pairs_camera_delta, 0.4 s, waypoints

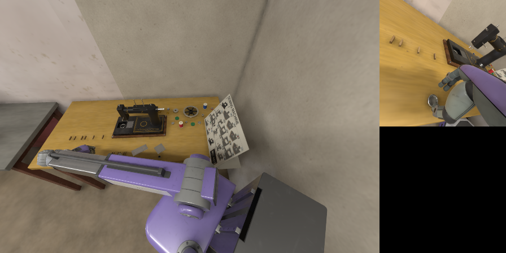R -655 188 890, 0 60 80, 46 -71 53, 39, tips 15 21 122, 24 75 123, 6 75 122, -8 32 79, -18 32 70. Base. Head -55 53. Camera 1669, 0 -60 -80

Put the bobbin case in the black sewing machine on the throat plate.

position x=+0 y=+19 z=+24 rotation rx=-0.5 ry=+0.0 rz=+0.1 grip=-1 thumb thumb_x=+0 thumb_y=+0 thumb_z=+1 index index_x=+0 index_y=+0 index_z=-1 middle middle_x=+0 middle_y=+0 middle_z=+0 ring ring_x=+0 ring_y=+0 ring_z=-1 little little_x=+0 little_y=+0 little_z=+1 | base forward=+0 left=+0 turn_left=+0.0
